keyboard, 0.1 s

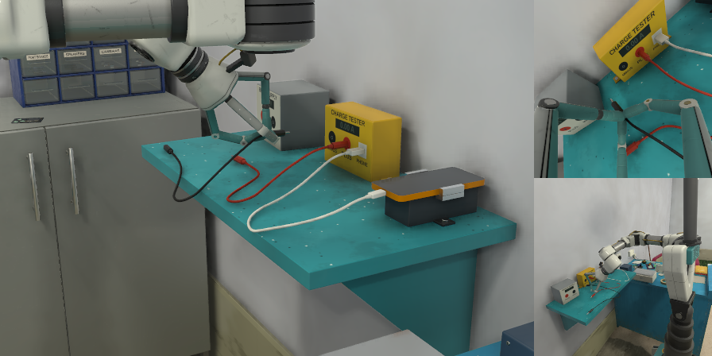R 14 336 1228, 63 69 36, -42 69 -59, 0, tips 0 -3 163, 7 3 167, -8 2 167. Camera 375, 0 31 95, 100 1 0

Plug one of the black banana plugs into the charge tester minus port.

> d10 f1 s6 e3 l1
